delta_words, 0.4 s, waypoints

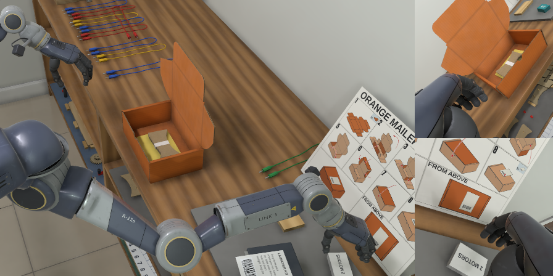R 365 1044 822, 0 100 0, 100 0 5, 64, tips 15 7 125, 21 86 126, 4 86 126, -13 87 122, -28 89 109. L -349 944 1323, 14 99 0, -99 14 -1, 57, tips 15 -10 124, 21 -83 125, 4 -82 125, -12 -84 122, -27 -85 109. Base. Camera 1925, 3 65 76, 100 -4 0

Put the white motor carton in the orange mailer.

R right 3 down 50 near 1 ccw 1 close 17t501510500i500496500m500497500r500498500l500497500 L right 0 tipaway 0 open 1t500500500i500500500m500500500r500500500l500500500 B500500500
